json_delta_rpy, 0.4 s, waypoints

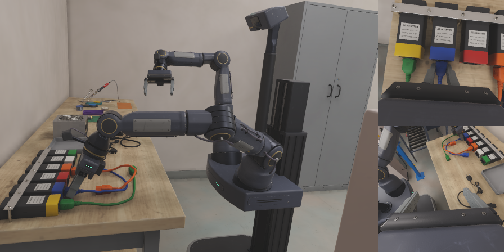R 423 -164 246, 14 72 -68, 97 -25 -7, 110. L 739 336 19, 47 1 -88, 1 -100 0, 25. Camera 632 1135 411, -26 -94 -23, -96 25 7

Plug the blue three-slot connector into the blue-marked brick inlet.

{"right": {"position": {"x": 0.1, "y": 0.0, "z": 0.0}, "rotation": {"roll": 0.0, "pitch": -0.1, "yaw": 0.0}}, "left": {"position": {"x": 0.3, "y": 0.0, "z": 0.1}, "grip": 0.41}}
